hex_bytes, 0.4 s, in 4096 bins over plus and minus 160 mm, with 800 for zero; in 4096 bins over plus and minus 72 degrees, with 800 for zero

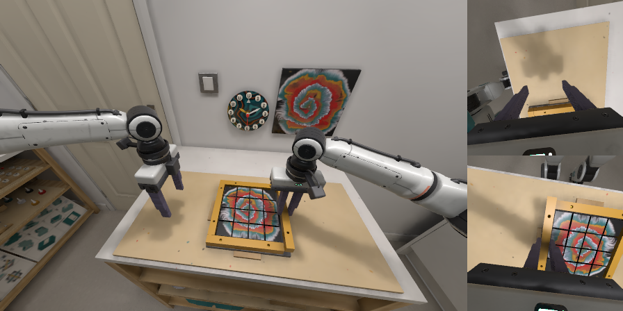R 167 451 289, 0 100 0, -99 0 11, 21. L -189 407 301, 0 100 0, 10 0 99, 90. Base. Head 0 38. Camera 1369, 0 61 79, 100 0 0

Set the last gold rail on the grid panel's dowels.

7F780C850800800800E778008008008008008004C2800800800800800
